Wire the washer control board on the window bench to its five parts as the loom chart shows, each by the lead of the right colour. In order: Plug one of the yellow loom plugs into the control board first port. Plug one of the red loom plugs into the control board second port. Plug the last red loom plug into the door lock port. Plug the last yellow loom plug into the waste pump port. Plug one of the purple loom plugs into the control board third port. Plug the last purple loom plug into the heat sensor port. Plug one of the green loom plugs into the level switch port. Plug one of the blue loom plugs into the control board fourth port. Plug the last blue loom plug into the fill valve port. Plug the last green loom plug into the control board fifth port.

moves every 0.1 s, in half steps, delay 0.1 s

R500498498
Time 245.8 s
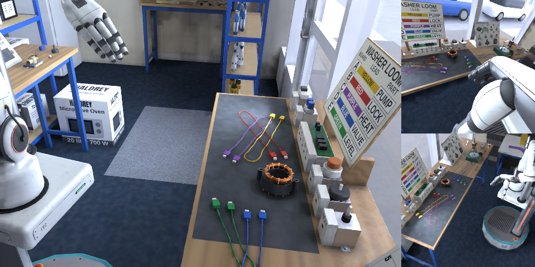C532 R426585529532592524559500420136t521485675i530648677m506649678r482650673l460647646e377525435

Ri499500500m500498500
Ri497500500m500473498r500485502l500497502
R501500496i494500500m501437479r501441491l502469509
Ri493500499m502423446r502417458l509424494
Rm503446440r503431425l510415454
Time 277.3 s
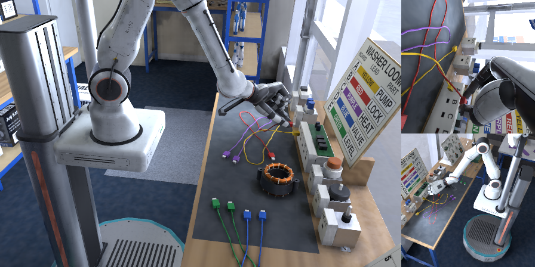C532 R584649517576563482527495596005t521547676i524582678m510564589r486561580l469559572e473520489

R516538497502470502500
R516534495502484502500
R512522497
Rt503520494i502479492
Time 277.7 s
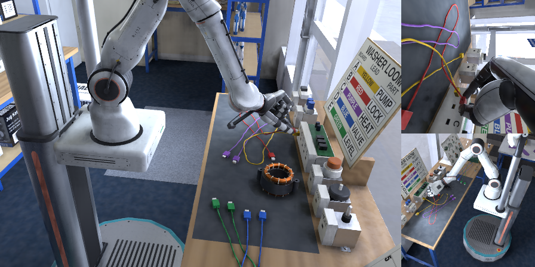C532 R588656517577564493513495599005t521547676i524582678m510564589r486561580l469559572e482525486

Rt503513496i501486495m500500499l500501499
Rt502509498i501490497
hold
R498502500t502511497i502489496
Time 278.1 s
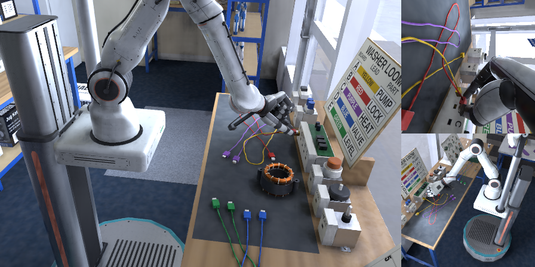C532 R588656517577564493513495599006t521546676i522582678m510564588r486561579l469560572e483525486

R500512500t502512497
R500520500500502498500
R500524500l501499500
R502522500
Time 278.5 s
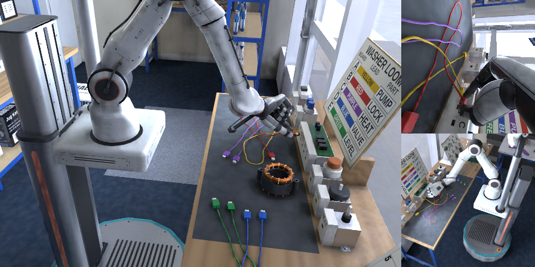C532 R588660518577563493514494599006t522546676i523582678m510564588r486561579l469560572e486528486

R504520500
R504516500498502498500
R506506498
R506500498500500500500
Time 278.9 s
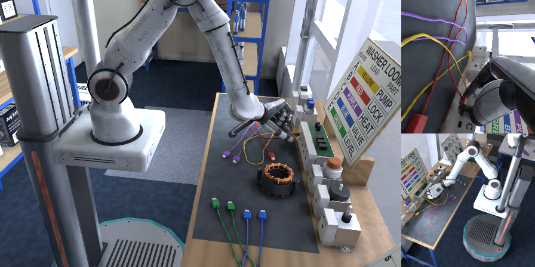C532 R590664518577563491515495599006t522546676i523582678m510564588r486561579l469559572e489530487

R506496498
R506498498
R506498498
R506498496
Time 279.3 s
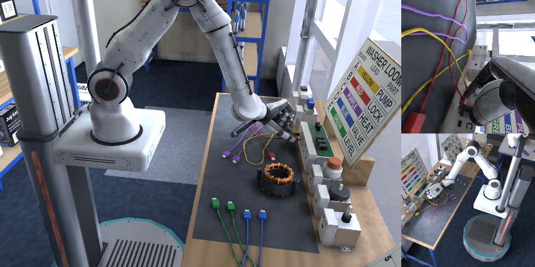C532 R592664518577563492515495599006t522546676i523582678m510564588r486561579l469559572e490531487

R508498496
R508498496
Rt500515496i502486496m500500501
Rt500518494i502483494
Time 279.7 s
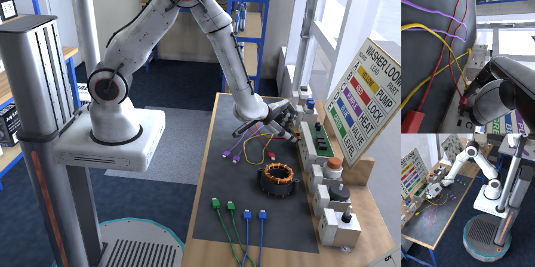C532 R592664517577563492515495599006t522546676i523582678m510564589r486561579l469559572e491531487

Rt501520493i503481493
Rt502522493i504478492
R504500498t502526491i505474489
R508500496
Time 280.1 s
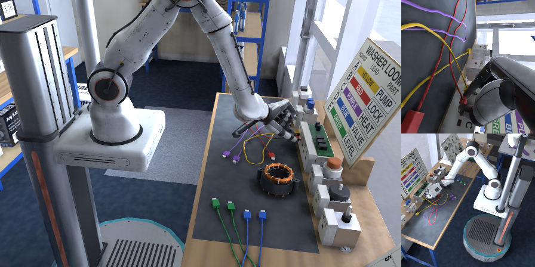C532 R593664517577563492515495599005t522547676i524582678m510564589r486561579l469559572e491531487

R510500497
R512500497i503475490
R516500497
R518500495
